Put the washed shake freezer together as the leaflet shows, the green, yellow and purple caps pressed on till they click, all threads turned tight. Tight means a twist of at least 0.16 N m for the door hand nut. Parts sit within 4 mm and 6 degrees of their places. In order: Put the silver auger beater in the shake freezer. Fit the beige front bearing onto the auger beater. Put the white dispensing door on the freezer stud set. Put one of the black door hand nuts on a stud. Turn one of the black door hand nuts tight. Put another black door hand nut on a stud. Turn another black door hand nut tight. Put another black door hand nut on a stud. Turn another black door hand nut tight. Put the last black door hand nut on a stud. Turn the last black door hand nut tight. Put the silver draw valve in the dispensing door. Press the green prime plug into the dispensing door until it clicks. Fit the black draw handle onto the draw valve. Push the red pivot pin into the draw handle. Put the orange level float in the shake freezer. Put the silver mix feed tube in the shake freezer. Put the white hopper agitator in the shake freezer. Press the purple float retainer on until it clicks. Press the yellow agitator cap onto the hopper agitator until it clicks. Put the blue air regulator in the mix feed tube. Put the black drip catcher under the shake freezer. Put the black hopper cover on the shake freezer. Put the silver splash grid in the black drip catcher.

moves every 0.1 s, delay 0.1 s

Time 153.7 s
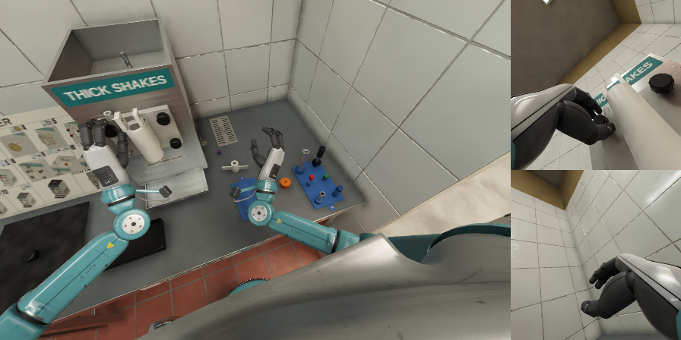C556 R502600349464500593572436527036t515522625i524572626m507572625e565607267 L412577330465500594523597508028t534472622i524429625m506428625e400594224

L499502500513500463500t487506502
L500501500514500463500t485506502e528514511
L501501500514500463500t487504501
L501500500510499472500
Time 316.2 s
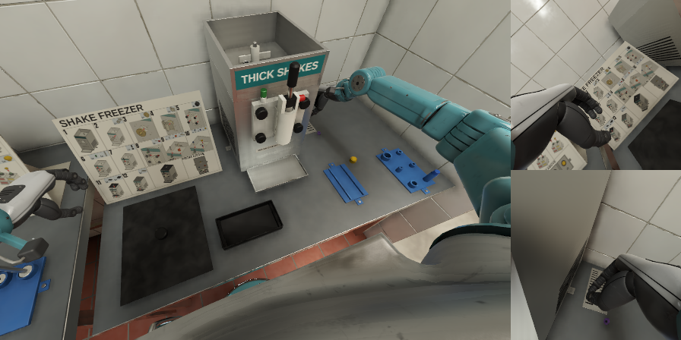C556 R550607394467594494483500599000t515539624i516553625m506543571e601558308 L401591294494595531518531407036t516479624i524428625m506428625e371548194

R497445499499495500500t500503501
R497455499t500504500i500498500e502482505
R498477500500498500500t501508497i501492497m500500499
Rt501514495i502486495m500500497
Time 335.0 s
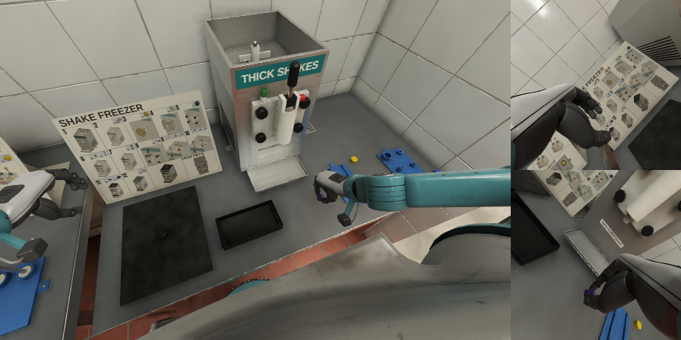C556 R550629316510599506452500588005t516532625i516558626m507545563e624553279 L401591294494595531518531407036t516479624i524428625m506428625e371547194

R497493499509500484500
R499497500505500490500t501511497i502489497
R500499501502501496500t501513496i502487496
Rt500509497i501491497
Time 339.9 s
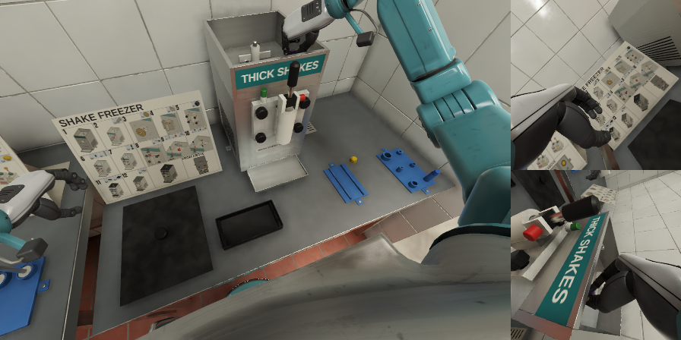C556 R523555383498582557400500497004t517532625i516558627m507545563e588553317 L401591294494595531518531407036t516479624i524428625m506428625e371547194

hold
hold
R500502500t500511497i501489496
R500505500t501516495i502484494
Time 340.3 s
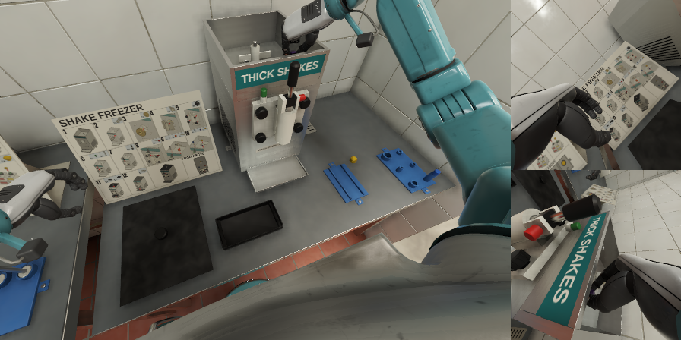C556 R523555383499582557400500497004t517532625i516558627m507545563e588553317 L401591294494595531518531407036t516479624i524428625m506428625e371547194

R500507501t501518494i503482493
R500509501t502521492i504479491
R500511501t503524491i505476490
R500512501t504527489i505474487
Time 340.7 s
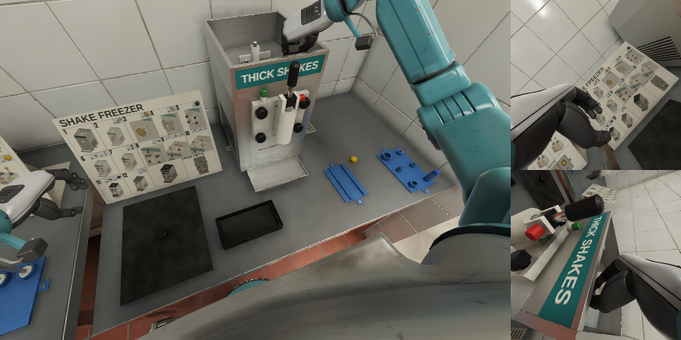C556 R523556383498581558400500497003t515533624i516557626m507545563e589554317 L401591294494595531518531407036t516479624i524428625m506428625e371547194

R500512502t505530487i506471485
R500510502t506532486i507468483
R500506503
R500502503
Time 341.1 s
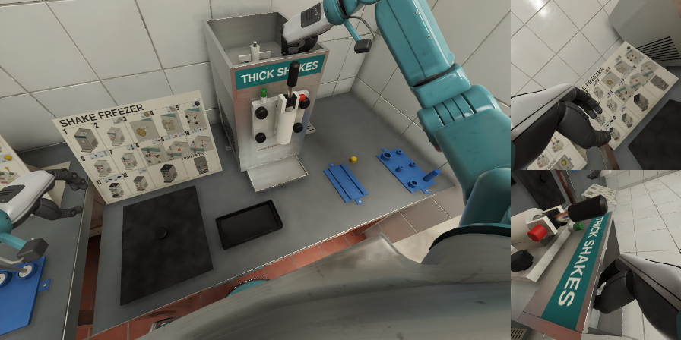C556 R523557383498581558400500497003t515533624i516556626m507545563e589555316 L401591294494595531518531407036t516479624i524428625m506428625e371548194

R500499502
R500497502
R500497501
hold
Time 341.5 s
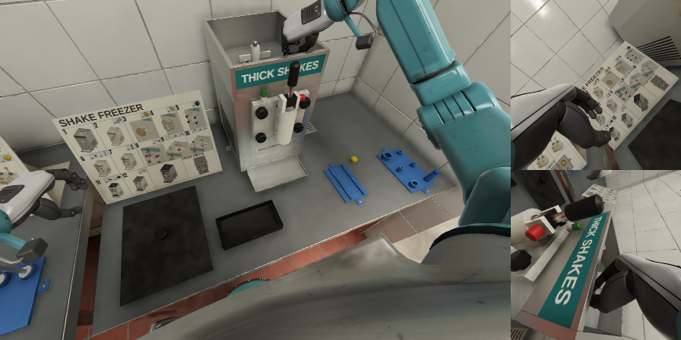C556 R523556383499582557400500497003t517532624i516556626m507545563e588554317 L401591294494595531518531407036t516479624i524428625m506428625e371547194

hold
Rt501517494i503484493
Rt499500500i500499500
Rt500499500i500501500
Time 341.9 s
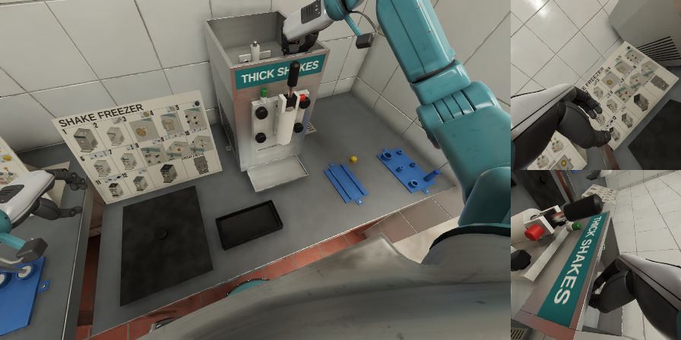C556 R523556383499582557400500497004t518532625i516557626m507545563e588554317 L401591294494595531518531407036t516479624i524428625m506428625e371547194

Rt500498500i500501500
Rt500498499i500501499
Ri500502499
Rt499493500i499510499m500499504
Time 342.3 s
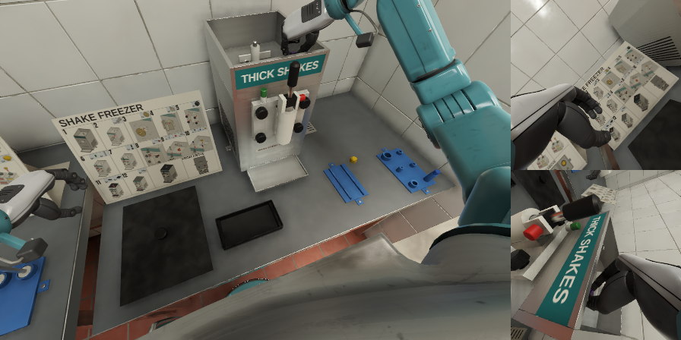C556 R523555383498582557400500497008t518529624i516559625m507545563e588553317 L401591294494595531518531407036t516479624i524428625m506428625e371547194

Rt498489500i499516499
Rt498485500i500518500m500499508
Rt498487500i500514500
Rt499492500m499500506
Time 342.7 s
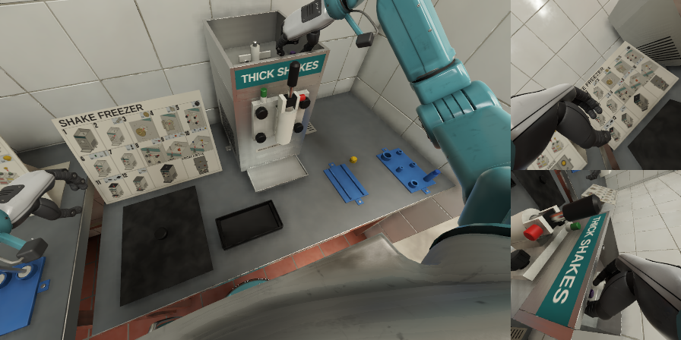C556 R523555383499582557400500497030t516515624i515578625m507544570e588553317 L401591294494595531518531407036t516479624i524428625m506428625e371547194

Rt499497500m499500504
hold
hold
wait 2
R500497499
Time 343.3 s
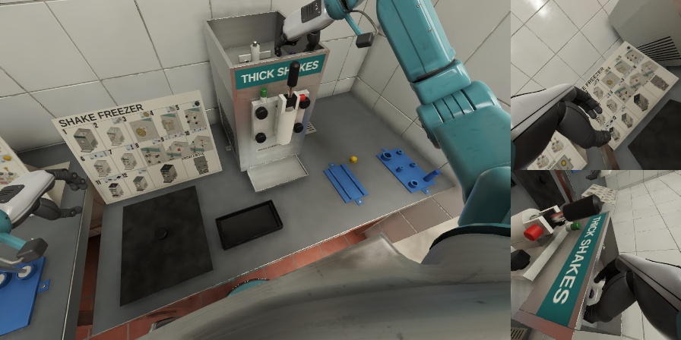C556 R523555383499582557400500497035t515512624i515581625m506543574e588553317 L401591294494595531518531407036t516479624i524428625m506428625e371547194

R501493496
R501486489
R502478482
R504472474499503501500
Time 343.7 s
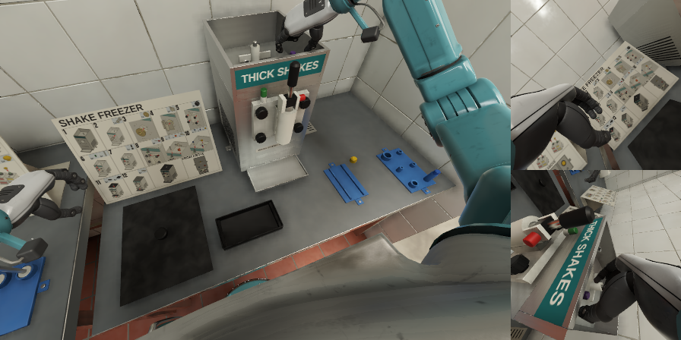C556 R523548377499582557400500498035t515512624i515581625m506543574e590551317 L401591294494595531518531407036t516479624i524428625m506428625e371547194

R507469467498507501500
R511472464497511501500
R514478465496515502500
R519493471495517502500
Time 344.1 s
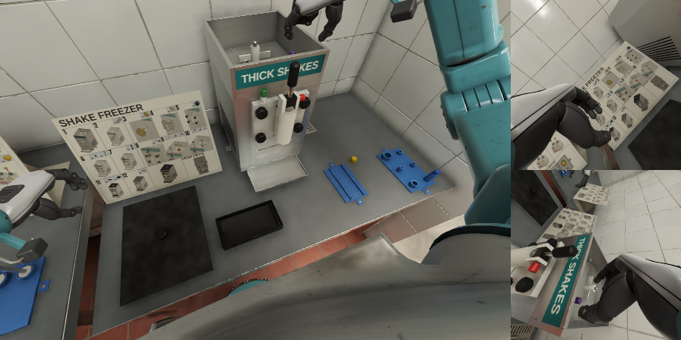C556 R528538364505584554401498513035t515512624i515581625m506543574e595546315 L401591294494595531518531407036t516479624i524428625m506428625e371547194

R525511479495518502500e528498481
R529528488495516502500
R531538496496513502500
R530543501497510501500
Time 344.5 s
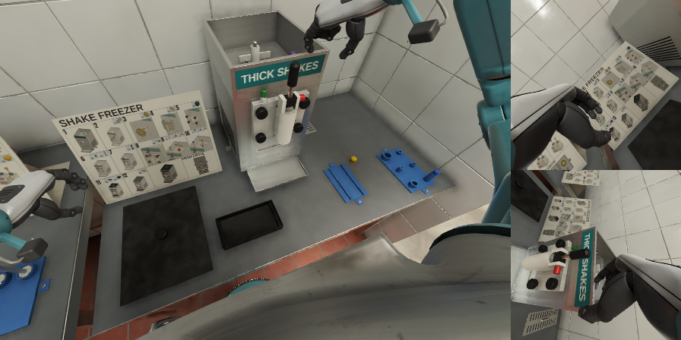C556 R542550358515588546407497538035t515512624i515581625m506543574e608547304 L401591294494595531518531407036t516479624i524428625m506428625e371547194

R528544503497509501500
R528544504498509501500
R528544504498509501500
R528544504498508501500
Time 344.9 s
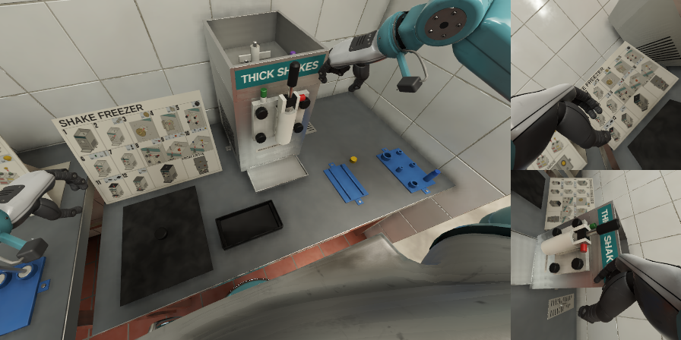C556 R552567359519589541413497549035t515512624i515581625m506543574e621541289 L401591294494595531518531407036t516479624i524428625m506428625e371547194

R528545504498508501500
R528545504498508501500
R528544504498508501500
R529544505498509501500
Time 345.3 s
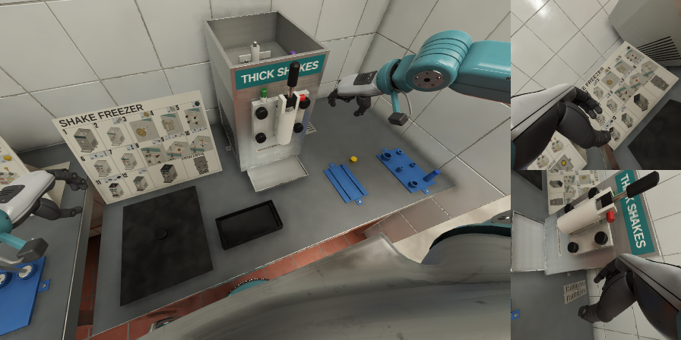C556 R564586361523591535419497559035t515512624i515581625m506543574e625527282 L401591294494595531518531407036t516479624i524428625m506428625e371547194

R529544505498509501500
R528545504498509501500
R528545504498509501500
R528544504498509501500
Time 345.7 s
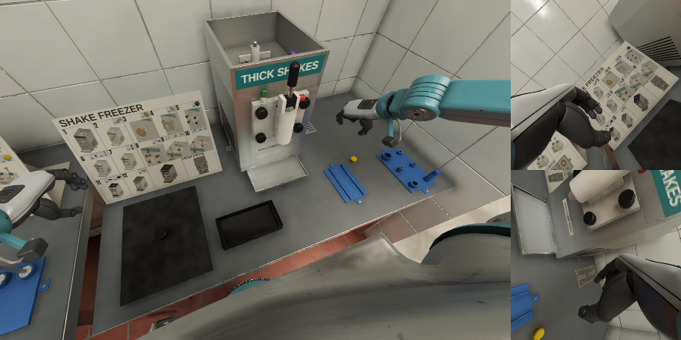C556 R577606363526592529428498569035t515512624i515581625m506543574e625531283 L401591294494595531518531407036t516479624i524428625m506428625e371547194

R528544504498508501500
R528544504498508501500
R528544505498508501500
R525541505498507501500
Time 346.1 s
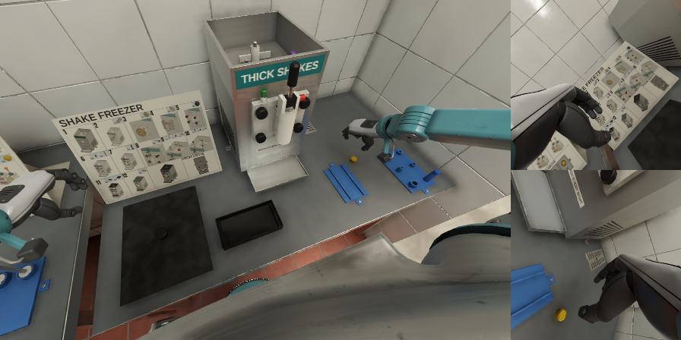C556 R589625364527594523437499578035t515512624i515581625m506543574e624540284 L401591294494595531518531407036t516479624i524428625m506428625e371547194

R520538505499506500500
R514530504500504500500
R509520503
R505510502
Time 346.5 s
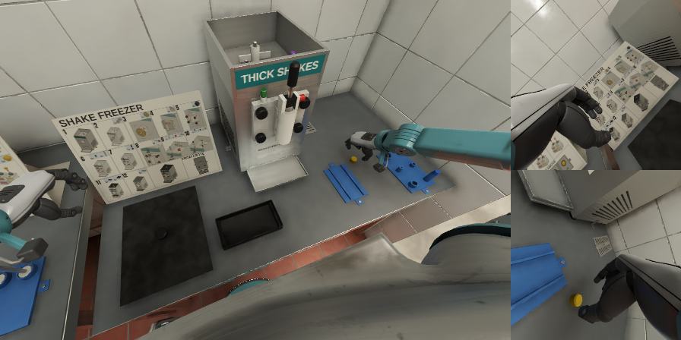C556 R596638366528594520441500581035t515512624i515581625m506543574e622550284 L401591294494595531518531407036t516479624i524428625m506428625e371547194

hold
hold
hold
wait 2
R501506502t500506500i500495500
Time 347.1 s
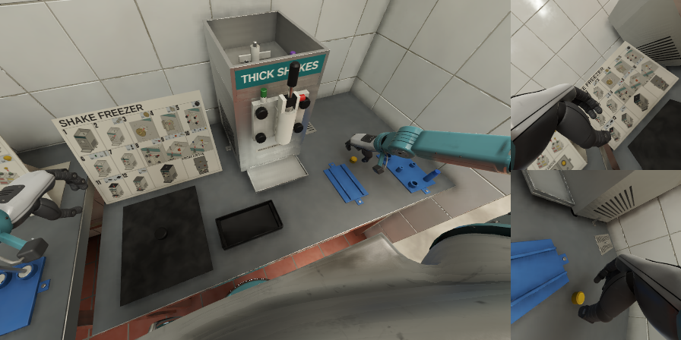C556 R596639366528594520441500581035t515512624i515581625m506543574e622551284 L401591294494595531518531407036t516479624i524428625m506428625e371547194

R502512503
R504518504i500495500
R505520505
R505519504t501511499i501489499m500500498
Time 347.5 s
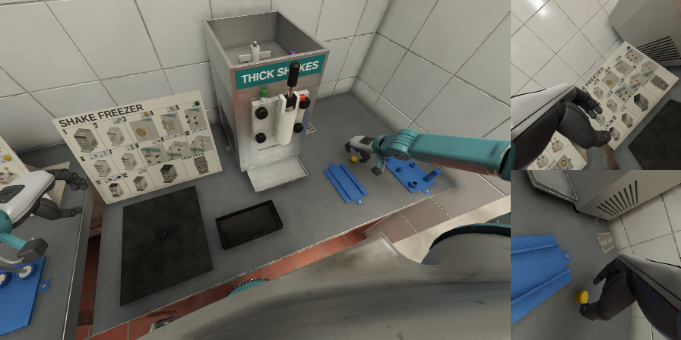C556 R597644367528594520441500581027t515518624i515576625m506543574e620557285 L401591294494595531518531407036t516479624i524428625m506428625e371547194

R504514503t500501500i500499500m501500500
R502507502t501509499i501491499m500500499
Rt499496501i499504501m500500502
R501500500m500500501
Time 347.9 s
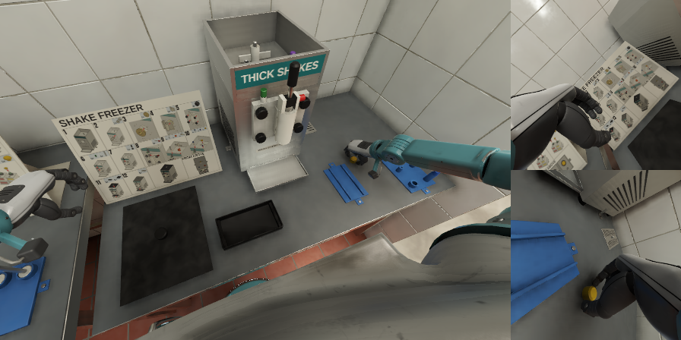C556 R598649369528594520441500581018t516524624i516570625m506543573e618559286 L401591294494595531518531407036t516479624i524428625m506428625e371547194

hold
Rt500504500i500497500
Rt500507500i500494500
hold
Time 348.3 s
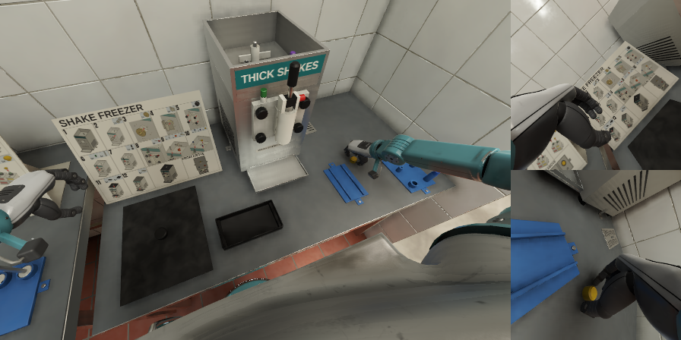C556 R599649368528594520441500581021t515522625i515572626m506543574e618559286 L401591294494595531518531407036t516479624i524428625m506428625e371547194

Rt500506500i500494500
Rt500506500i500494500
Ri500494500
Rt500503499i500496499
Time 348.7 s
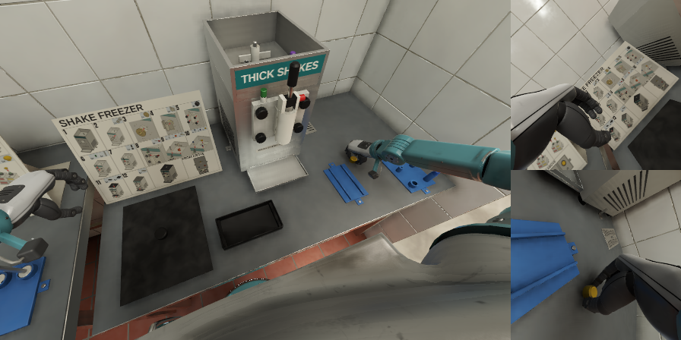C556 R599649368528594520441500581012t515528625i515566626m506543574e618559286 L401591294494595531518531407036t516479624i524428625m506428625e371547194

Rt500509497i501491497m500500498
Rt501515495i502485495m500500497
Rt502517495i503485495m500500497
Rt502517495i503484495m500500497
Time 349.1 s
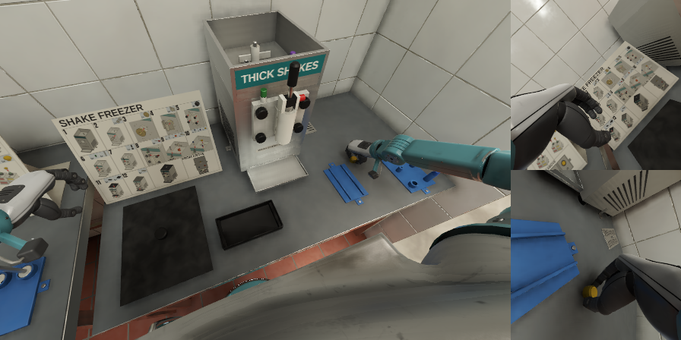C556 R599649368528594520441500581010t515529624i515565625m507544572e618559286 L401591294494595531518531407036t516479624i524428625m506428625e371547194

R499495500m500500497
R499488500m500500497
R498478500m500500497
R496469500
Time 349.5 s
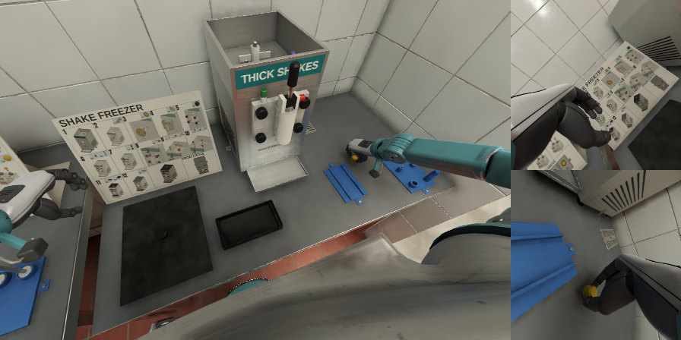C556 R598646368528594520441500581010t515530624i516564625m507544569e620556286 L401591294494595531518531407036t516479624i524428625m506428625e371547194

R492462501m500500497
R487458501499499500500
R482454502499498500500m500500497
R479452502500498500500
